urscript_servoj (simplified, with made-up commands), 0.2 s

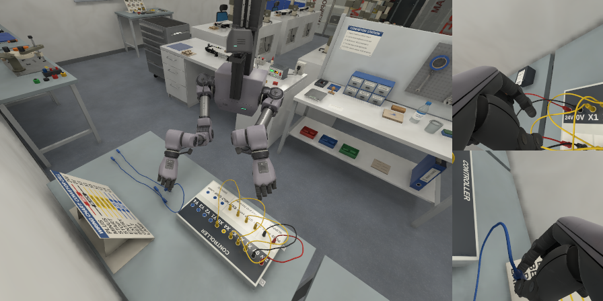R joints 52 -19 76 -13 -80 -27, 716 -115 177, 27 -21 -94, 87 47 14, 2, tips 15 33 124, 21 56 126, 5 45 64, -12 43 57, -28 39 52. L joints 66 -8 71 -31 -96 2, 692 286 302, 6 29 -95, -95 -27 -14, 11, tips 15 -28 125, 22 -65 125, 5 -43 74, -11 -40 66, -27 -37 59. Torso joints 338. Base. Camera 1170 263 936, -70 -19 -68, -32 95 6
right: servoj([0.9013, -0.3395, 1.3290, -0.2279, -1.3974, -0.4697])
right: rq_move(250)
right: set_thumb([0.015, 0.033, 0.124])
right: set_index([0.021, 0.056, 0.126])
right: set_middle([0.005, 0.045, 0.064])
right: set_ring([-0.012, 0.043, 0.057])
right: set_little([-0.028, 0.039, 0.052])
left: servoj([1.1575, -0.1389, 1.2434, -0.5356, -1.6750, 0.0414])
left: rq_move(226)
left: set_thumb([0.015, -0.028, 0.125])
left: set_index([0.022, -0.065, 0.125])
left: set_middle([0.005, -0.043, 0.074])
left: set_ring([-0.011, -0.040, 0.066])
left: set_little([-0.027, -0.037, 0.059])
set_torso([0.338])
set_base([0.000, 0.000, 0.0000])

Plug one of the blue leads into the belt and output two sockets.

right: rq_move(255)
right: set_thumb([0.017, 0.042, 0.122])
right: set_index([0.020, 0.047, 0.123])
right: set_ring([-0.012, 0.042, 0.057])
right: set_little([-0.027, 0.039, 0.052])
left: set_ring([-0.012, -0.040, 0.066])
left: set_little([-0.027, -0.037, 0.060])
